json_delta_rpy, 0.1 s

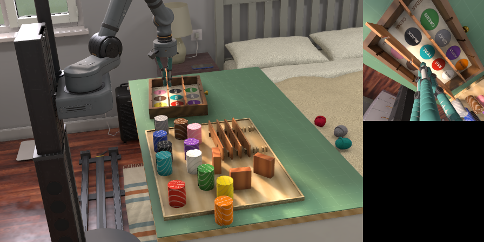R 409 264 82, 0 2 -100, 99 -11 0, 9. Base. Camera 156 -1715 861, 14 89 -44, 98 -18 -5

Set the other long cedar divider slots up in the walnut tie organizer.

{"arm": {"position": {"x": -0.1, "y": 0.1, "z": -1.9}, "grip": 0.00}}
